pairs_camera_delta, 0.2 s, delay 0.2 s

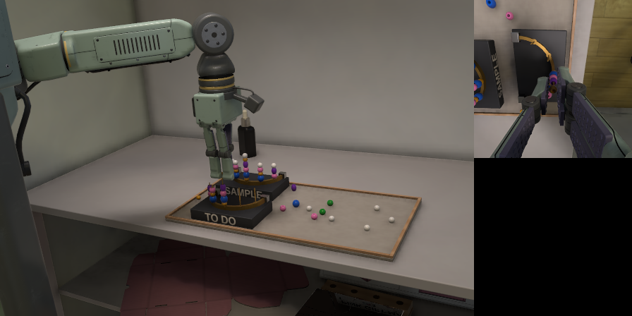R -23 19 953, 8 95 32, -46 32 -83, 10. Base. Camera 431, -8 -95 -32

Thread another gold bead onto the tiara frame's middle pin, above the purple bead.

position x=+1 y=+6 z=+1 grip=-2 | base forward=+0 left=+0 turn_left=+0.0
